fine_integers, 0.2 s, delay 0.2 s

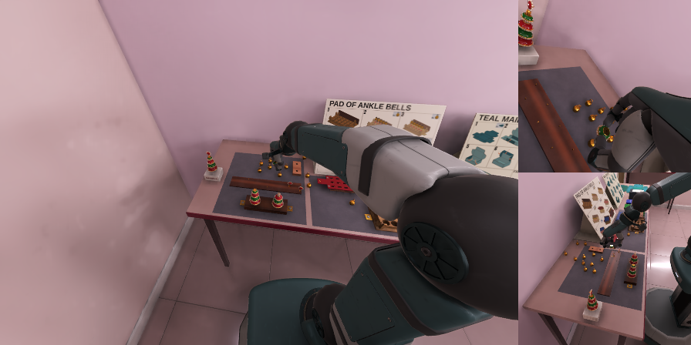R 514 110 118, 1 0 -100, 98 20 1, 9, tips 18 30 107, 18 64 108, 6 45 64. Base. Camera 21 173 579, 70 0 -71, 0 -100 0
51431,11038,11825,19845,24325,111,948,1795,2961,10651,1794,6359,10777,631,4459,6383,0,0,0

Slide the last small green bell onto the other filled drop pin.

51406,10426,11263,19963,24221,74,0,1768,3214,10489,1861,5957,10590,633,4458,6394,9,0,0
